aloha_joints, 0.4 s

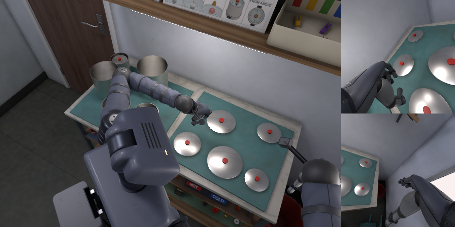R joints -12 137 33 114 110 -57 50, 487 -235 436, 0 0 -100, 100 0 0, 96, tips 15 -12 123, 21 106 124, 4 106 125, -13 107 122, -28 104 102. L joints 65 64 -74 130 43 -78 71, 478 238 156, 0 0 -100, -100 -7 0, 18, tips 17 -24 106, 17 -70 108, 7 -44 74, -10 -41 66, -21 -39 60. Torso joints 730. Base. Camera 8 -252 1113, 31 51 -80, 86 -51 1
[1.133, 1.124, -1.291, 2.261, 0.749, -1.360, 1.237, 0.19, 0.017, -0.024, 0.106, 0.017, -0.070, 0.108, 0.007, -0.044, 0.074, -0.010, -0.041, 0.066, -0.021, -0.039, 0.060, -0.203, 2.399, 0.579, 1.987, 1.924, -0.991, 0.875, 1.00, 0.015, -0.012, 0.123, 0.021, 0.106, 0.124, 0.004, 0.106, 0.125, -0.013, 0.107, 0.122, -0.028, 0.104, 0.102, 0.730, 0.000, 0.000, 0.000]

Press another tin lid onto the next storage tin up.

[1.140, 0.853, -1.371, 2.118, 0.679, -1.313, 1.155, 0.19, 0.017, -0.024, 0.107, 0.017, -0.070, 0.108, 0.007, -0.043, 0.074, -0.010, -0.041, 0.066, -0.021, -0.039, 0.060, -0.203, 2.398, 0.579, 1.987, 1.925, -0.991, 0.875, 1.00, 0.015, -0.012, 0.123, 0.021, 0.106, 0.124, 0.004, 0.106, 0.125, -0.013, 0.107, 0.122, -0.028, 0.104, 0.102, 0.730, 0.000, 0.000, 0.000]
